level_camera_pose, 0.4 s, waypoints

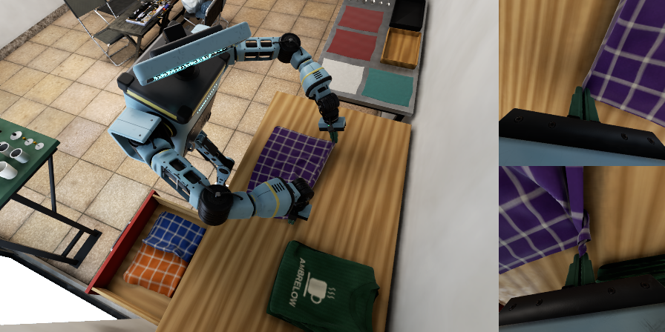R 120 1009 326, -8 98 -20, 93 0 -38, 2. L 360 998 719, 30 91 -28, -86 39 34, 2. Base. Camera 1852, -5 86 51, 100 5 0
R530752331492598480593500462002 L590750430530591472414539534002 B500500500

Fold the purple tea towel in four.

R532755331492598480593500462000 L592754429532590471415541534004
